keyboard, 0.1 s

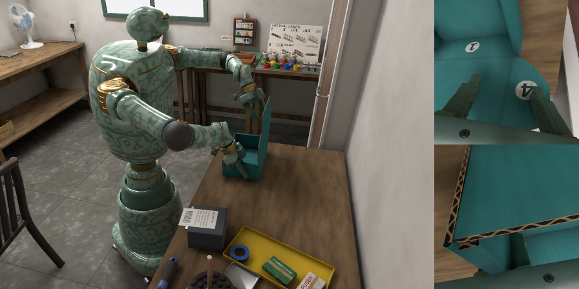R 113 768 996, 51 84 -16, 29 1 96, 9. L 192 625 1213, 41 81 -42, 67 4 74, 66. Base. Camera 794, 0 53 85, 100 0 0

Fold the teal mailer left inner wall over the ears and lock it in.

R> d7 s2 x9 L> d6 r18 k1 e7 l1
